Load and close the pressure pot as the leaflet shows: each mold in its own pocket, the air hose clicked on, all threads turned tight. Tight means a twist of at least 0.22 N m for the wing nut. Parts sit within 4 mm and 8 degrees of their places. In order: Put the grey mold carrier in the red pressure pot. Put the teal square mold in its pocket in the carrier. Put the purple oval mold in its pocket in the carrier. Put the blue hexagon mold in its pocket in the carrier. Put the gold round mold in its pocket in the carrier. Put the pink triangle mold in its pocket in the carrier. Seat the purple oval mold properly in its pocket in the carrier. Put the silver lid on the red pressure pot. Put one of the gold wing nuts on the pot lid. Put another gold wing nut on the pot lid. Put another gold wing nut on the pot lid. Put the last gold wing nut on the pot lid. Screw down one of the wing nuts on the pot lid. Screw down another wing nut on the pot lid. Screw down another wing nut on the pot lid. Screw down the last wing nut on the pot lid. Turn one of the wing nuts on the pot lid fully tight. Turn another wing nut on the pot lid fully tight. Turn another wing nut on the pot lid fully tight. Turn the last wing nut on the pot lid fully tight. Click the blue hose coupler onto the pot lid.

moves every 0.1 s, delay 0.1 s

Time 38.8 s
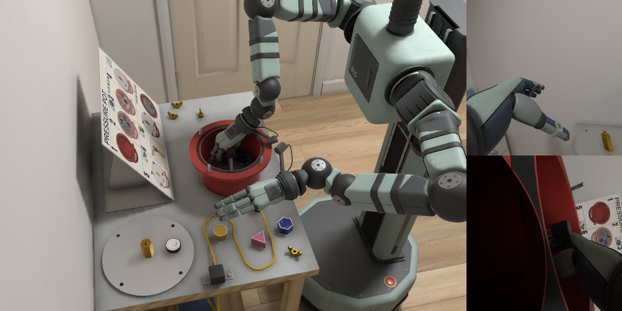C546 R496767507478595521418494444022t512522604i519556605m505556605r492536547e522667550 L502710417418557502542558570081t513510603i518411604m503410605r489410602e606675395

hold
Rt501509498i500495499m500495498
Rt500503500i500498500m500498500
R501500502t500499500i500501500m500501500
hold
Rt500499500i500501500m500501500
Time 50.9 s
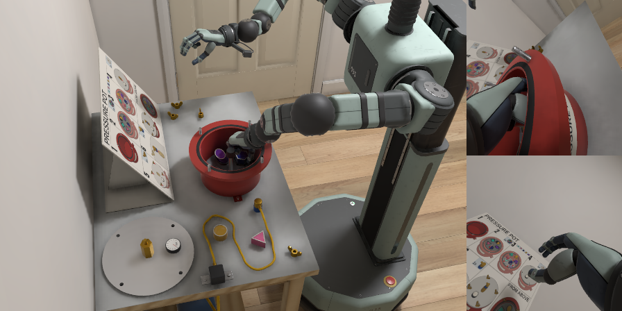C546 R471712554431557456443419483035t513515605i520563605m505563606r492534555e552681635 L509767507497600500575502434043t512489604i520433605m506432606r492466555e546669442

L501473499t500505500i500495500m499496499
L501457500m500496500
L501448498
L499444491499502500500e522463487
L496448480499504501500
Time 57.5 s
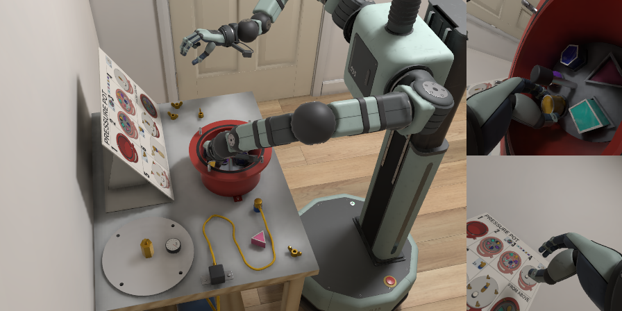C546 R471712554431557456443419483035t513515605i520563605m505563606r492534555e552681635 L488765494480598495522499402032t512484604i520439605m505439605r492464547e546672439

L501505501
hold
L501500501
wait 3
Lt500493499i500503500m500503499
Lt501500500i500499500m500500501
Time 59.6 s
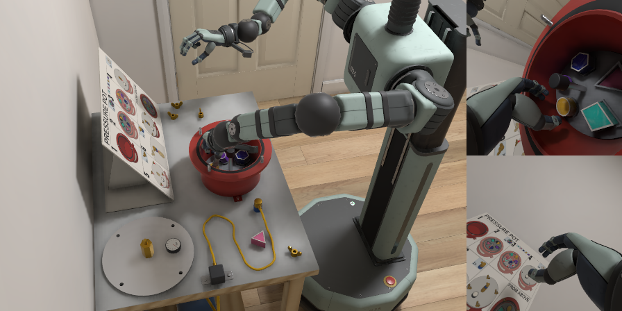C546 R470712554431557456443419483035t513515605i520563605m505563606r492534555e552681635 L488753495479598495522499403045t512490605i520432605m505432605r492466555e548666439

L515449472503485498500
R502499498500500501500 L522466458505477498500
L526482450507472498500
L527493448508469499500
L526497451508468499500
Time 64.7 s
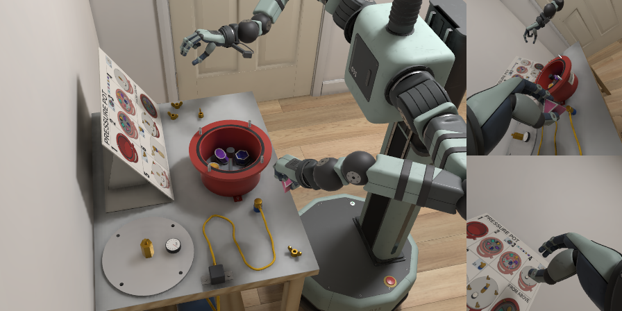C546 R471712554431557455444419483035t513515605i520563605m505563606r492534555e552681634 L537729452491598520561521424020t512482605i521451606m505448605r492465548e618677394

L507498536500533500500
L501499536500533500500e445468518
L497499536500534500500t502488498i498507498r500499499
L492499535501534500500
L487500535501533500500
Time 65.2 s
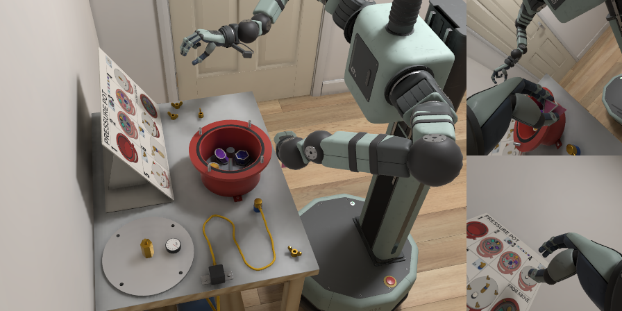C546 R471712554431557456444419483035t513515605i520563605m505563606r492534555e552681635 L538728471505598521506521402021t512483605i521451606m505448605r492464547e594658401

L483500534500533500500t502485497i497508497m500506498
L480500534500533500500t502484497i497509497
L475502530500533500500
L468505525500533500500
L464513519500531501500m500507497
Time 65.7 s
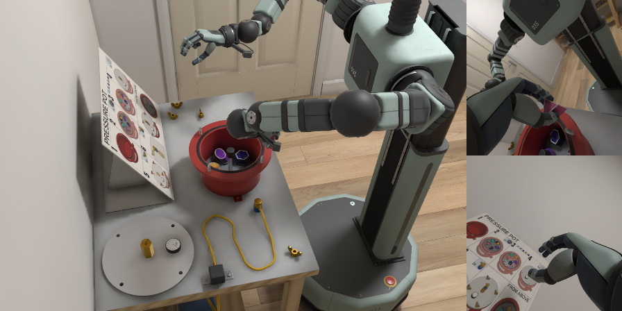C546 R471712554431557456444419483035t513515605i520563605m505563606r492534555e552682635 L527729488517598515450521416020t512482605i521451606m505448605r492464547e562653425

L464524514500528501500
L472533508500521500500
L486540503500511500500
L497540499
L501533498500500501500t502486497i498509497m500506498
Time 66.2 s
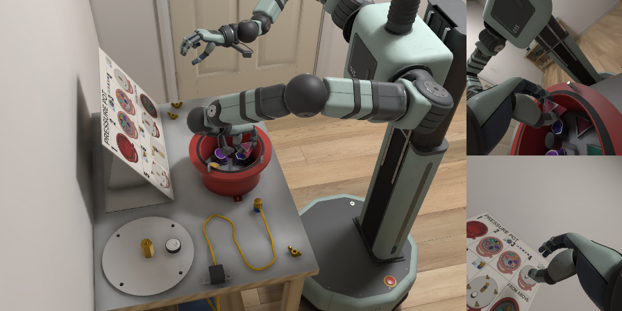C546 R470712554431557455444419483035t513515605i520563605m505563606r492534555e552682635 L513745493521597508423522440020t512483605i521451606m505448605r492464547e543666454

L501521498t502488498i498508497m500505498
L501509500
hold
hold
hold
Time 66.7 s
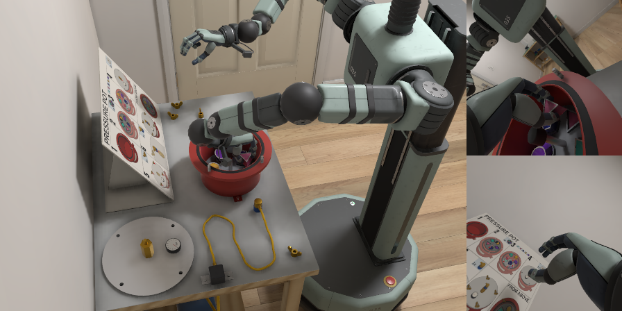C546 R471712554431557455444419483035t513515605i520563605m505563606r492534555e552682635 L513753493521598508423521440021t512483605i521451606m505448605r492464547e542673456

hold
hold
L502499498
hold
L501499498
L501499499
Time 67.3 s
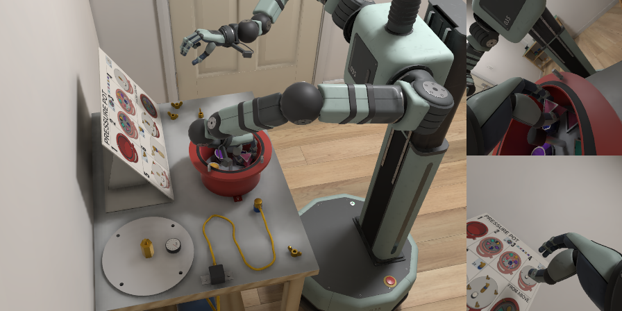C546 R471712554431557455444419483035t513515605i520563605m505563606r492534555e552682635 L514752493521598508423521440021t512483605i521451606m505448605r492464547e542673455

hold
L502501500
L503508500499499503500
L505517499498499505500
L504523499498499505500
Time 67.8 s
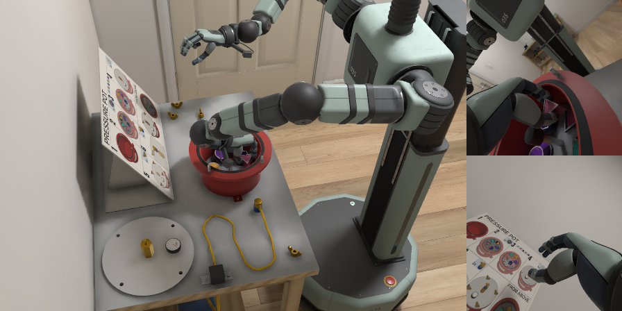C546 R471712554431557455444419483035t513515605i520563605m505563606r492534555e552682635 L514755493518598507423519439021t512483605i521451606m505448605r492464547e542673455

L503525500
L502520500
L501513499
L501509499
L502508499
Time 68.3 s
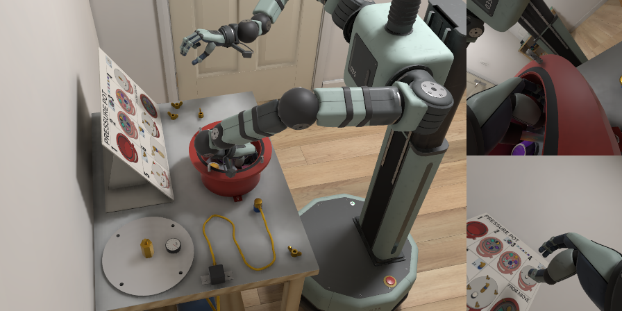C546 R470712554431557455444419483035t513515605i520563605m505563606r492534555e552682635 L514765493515599506423516438021t512483605i521451606m505448605r492464547e541677457

hold
hold
hold
Lt501494499i499503499m500502499
Lt500499500i500500501m500501500
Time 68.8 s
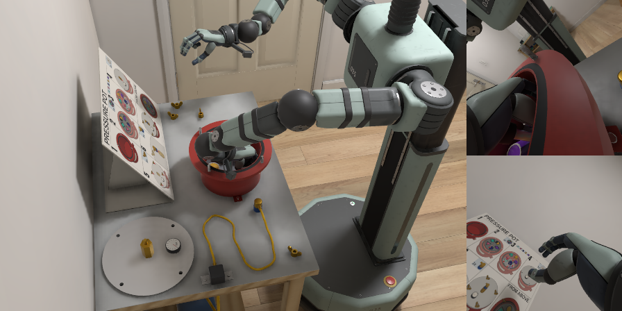C546 R471712554431557455444419483035t513515605i520563605m505563606r492534555e552682635 L514767493515599506423516438021t512483605i521451606m505448605r492464547e541679457

Lt500501500i500499500m500499500
hold
Lt500501500i500499499m500499500
Lt500501500m500498500
Lt500505500i499495500m500494500
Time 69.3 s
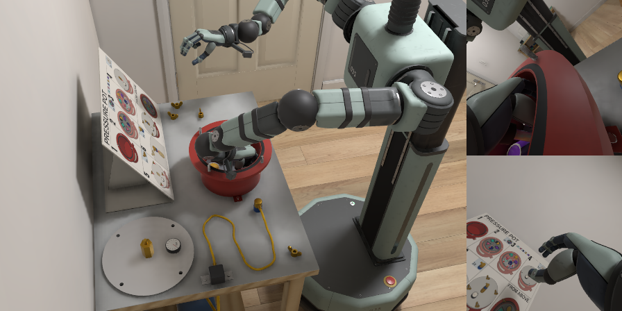C546 R471712554431557455444419483035t513515605i520563605m505563606r492534555e552682635 L514767493515599506423516438025t512485605i522449606m505447605r492464547e541679457

Li500488499m500488500r500501504
Lt501504499i498485498m500487499
Lt501500499i499491499m500494499r500501504
Lt501498500i499494500m500499500r500501505
L503497500t500497500i500495500
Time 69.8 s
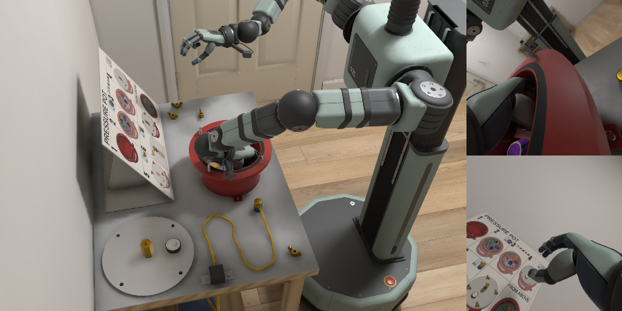C546 R470712554431557455444419483035t513515605i520563605m505563606r492534555e552682635 L514767493515599506423516438040t513489604i520438605m505434605r492465551e541679457

L503488500t500497500i500496500r500501504
L503477500m500501500
L503463500
L503453500i501496501
L503451500i502497501
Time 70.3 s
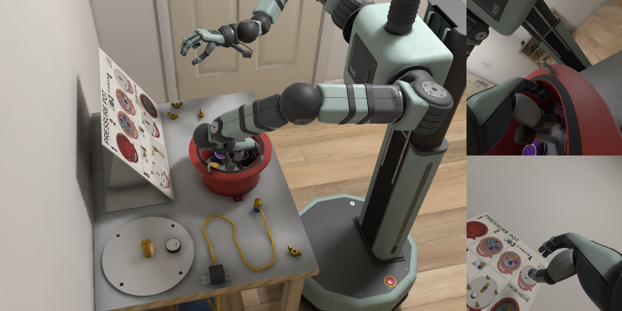C546 R470712554431557455444419483035t513515605i520563605m505563606r492534555e552682635 L514756493515599506423516438038t513486604i519436605m505436605r492466556e542673456

L503456500
L501466499i500502500
L500477499
L501488499
hold
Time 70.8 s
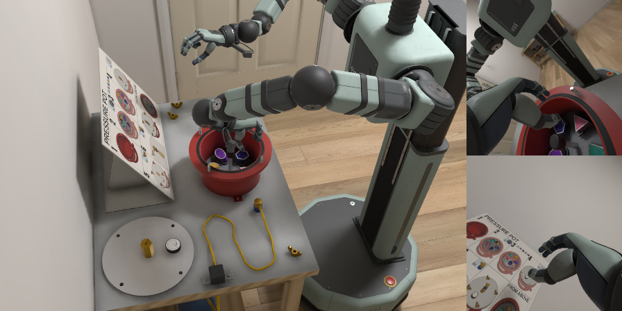C546 R471712554431557455444419483035t513515605i520563605m505563606r492534555e552681635 L514738493515599506423515438038t513486604i520435606m505436605r492466556e546660453

Li500501500
hold
L501500499500499500500t500502500i500499500m500498500
L499500501500493501500t500505500i500495500m500494500
L498500502499486501500m500495500
L496500503498477501500
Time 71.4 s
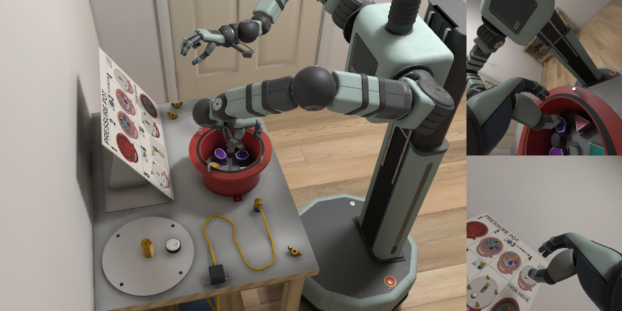C546 R471712554431557455444419483035t513515605i520563605m505563606r492534555e552682635 L514738493514599506427515433043t513488604i520433606m505432605r492466556e546659451

L495500505498472502500e507504471
L495500506498469502500e509505468
L495500505498468502500
L495501506498468502500
L495501506498469502500
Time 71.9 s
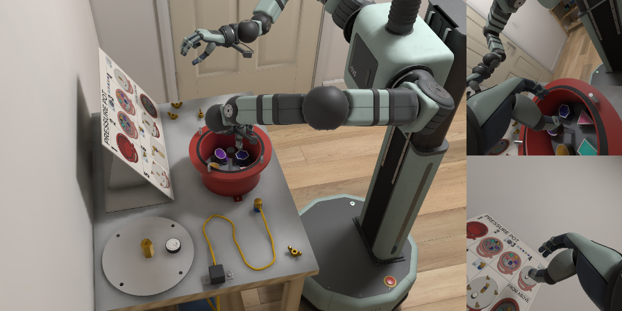C546 R471712554431557455444419483035t513515605i520563605m505563606r492534555e552681635 L510738496508599508470510405047t513491604i520431606m505431605r492466556e551660438

L495500506497469502500
L494500505497468501500
L495500505497468501500
L495500505498468501500
L495499504497468500500
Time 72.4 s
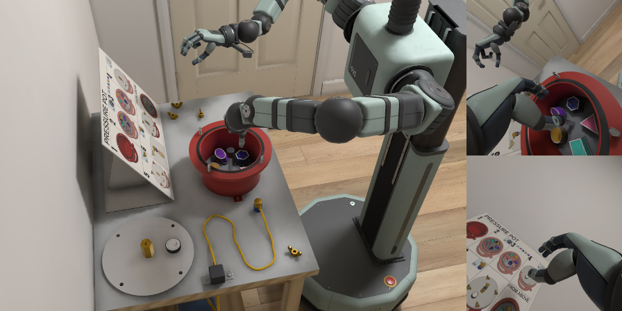C546 R471712554431557455444419483035t513515605i520563605m505563606r492534555e552681635 L507739499502600506526505404047t513491604i520431606m505431605r492466556e556660429

L495500504497468499500e500498502
L495500505497469499500
L495500505498469499500
L494499504498468499500
L495500504498468498500
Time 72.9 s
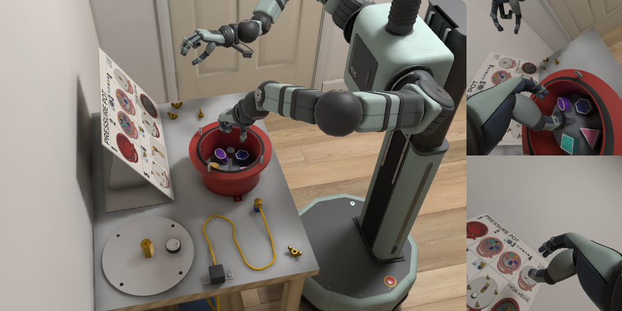C546 R471712554431557455444419483035t513515605i520563605m505563606r492534555e552682635 L504739502502600502574500433047t513491604i520431606m505431605r492466556e556658431

L495500505498468498500
L494500505499468498500e488495533
L493499505499468497500e488498535
L493499505499468497500
L493500505500468497500
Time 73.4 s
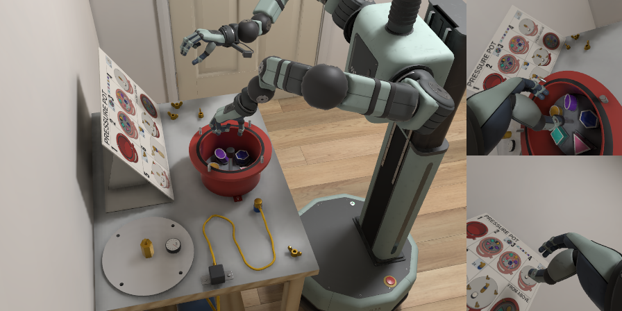C546 R471712554431557455444419483035t513515605i520563605m505563606r492534555e552681635 L500739505506600502599494484047t513491604i520431606m505431605r492466556e550654446

L493500505500468497500
L494500505500468497500
L494503505500469497500
L495515504500473498500
L496528503500480498500
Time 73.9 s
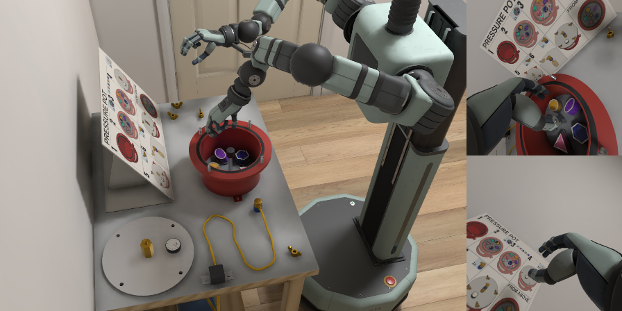C546 R471712554431557455444419483035t513515605i520563605m505563606r492534555e552682635 L496741508510599506591489539047t513491604i520431606m505431605r492466556e546655466

L498530501500489499500
L500524499
L502513499
hold
hold
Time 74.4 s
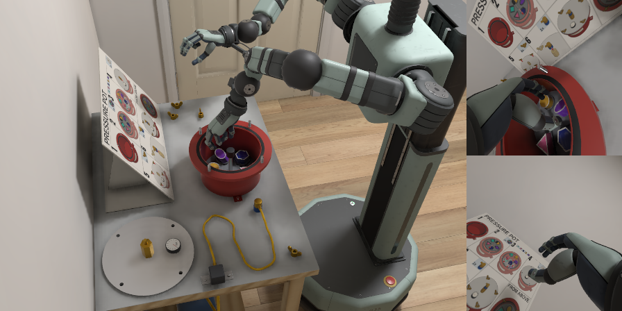C546 R471712554431557455444419483035t513515605i520563605m505563606r492534555e552681635 L495752508510599508585488552047t513491604i520431606m505431605r492466556e543664474

L501499499
L501501499
L501511499
L502521500500501500500
L502524500
L502522500500501500500e496519502
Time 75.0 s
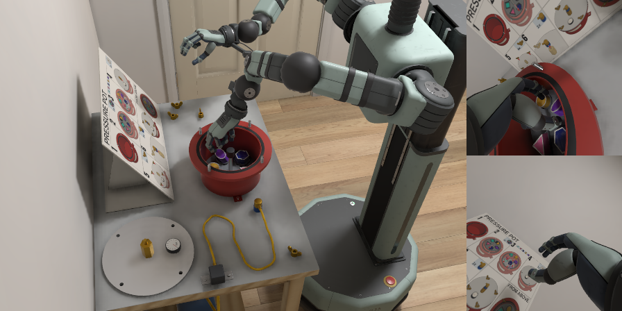C546 R471712554431557455444419483035t513515605i520563605m505563606r492534555e552681635 L495757509510599507585487551047t513491604i520431606m505431605r492466556e542667475

L502519499
L502516499
L501509499500500501500
hold
L501500499
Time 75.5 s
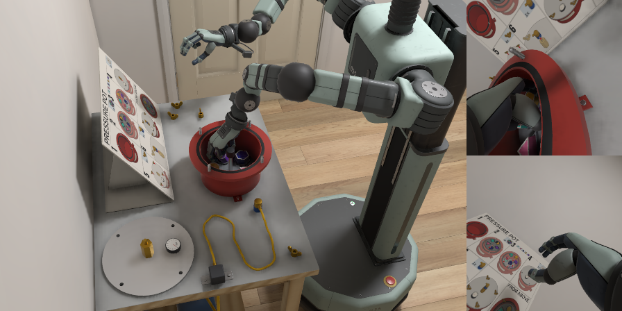C546 R471712554431557455444419483035t513515605i520563605m505563606r492534555e552681635 L495766509510599507586488550047t513491604i520431606m505431605r492466556e541674475

hold
Lt500497500i500501500m500502500
Lt500494500i500504500m500505500
Li500505500
Lt500495500i500505500m500505500
Lt500496500i500506500m500505500
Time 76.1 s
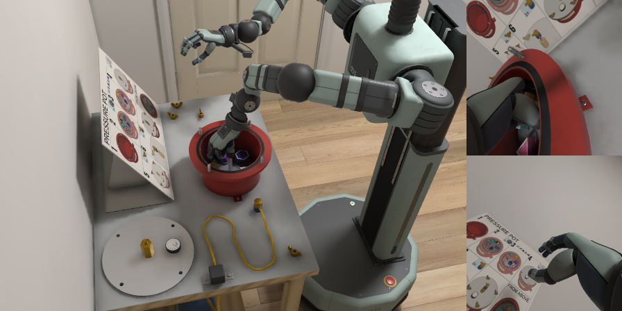C546 R471712554431557455444419483035t513515605i520563605m505563606r492534555e552681635 L495766509510599507586488550038t513486604i520435606m505435605r492466556e541674475

Lt500496500i500506500m500505500
Lt500496500i500506500m500505500
Lt500496500i500507500m500505500
Lt500496500i500507500m500505500
Lt500499500i500502499m500505500
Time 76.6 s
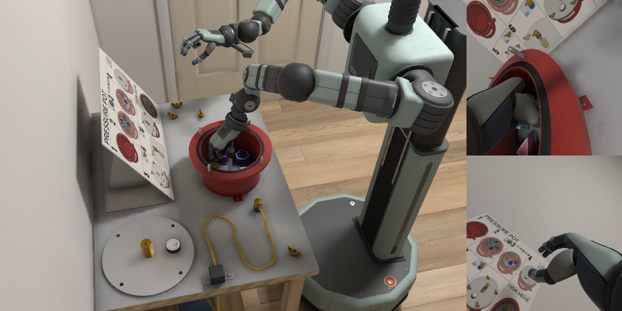C546 R471712554431557455444419483035t513515605i520563605m505563606r492534555e552681635 L495766509510599507586488550025t513481605i520443606m505443605r492466556e541674475

Lt500501500m500505500
Lt500496499i499505499m500501499
Lt501489498i499507499m500502499r500500498
Lt501488498i499507499
Lm500503499r500500497
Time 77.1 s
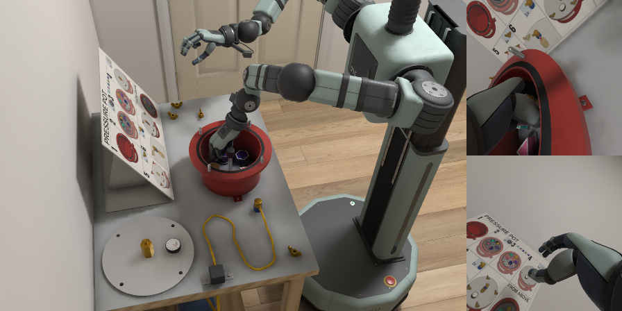C546 R471712554431557455444419483035t513515605i520563605m505563606r492534555e552681635 L495766509510599507586488550023t513481605i520445606m505445605r492466555e541674475

hold
Li499507498r500500498
Lr500500498
Lt501489497m500504498r500500498
L502498499t501488497r500500498
L501492499i499507498r500500498
L501484499r500500498
